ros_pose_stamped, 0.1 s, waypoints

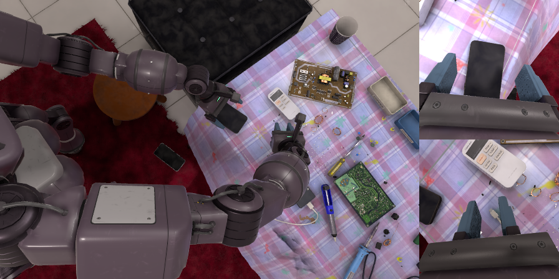R 858 -375 61, 41 53 -74, 79 -61 -1, 30. L 746 -222 62, 22 -68 -70, -95 -31 0, 94. Camera 563 -362 1058, 8 10 -99, 80 -59 0
right_pose: {position: {x: 0.8582, y: -0.3746, z: 0.0613}, orientation: {x: -0.839, y: -0.410, z: -0.321, w: 0.160}}
right_gripper: {position: 0.0304}
left_pose: {position: {x: 0.7464, y: -0.2218, z: 0.0621}, orientation: {x: 0.748, y: -0.541, z: 0.311, w: 0.227}}
left_gripper: {position: 0.0937}

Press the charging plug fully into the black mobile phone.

right_pose: {position: {x: 0.8565, y: -0.3755, z: 0.0613}, orientation: {x: -0.839, y: -0.407, z: -0.324, w: 0.158}}
left_pose: {position: {x: 0.7463, y: -0.2222, z: 0.0631}, orientation: {x: 0.746, y: -0.543, z: 0.310, w: 0.231}}
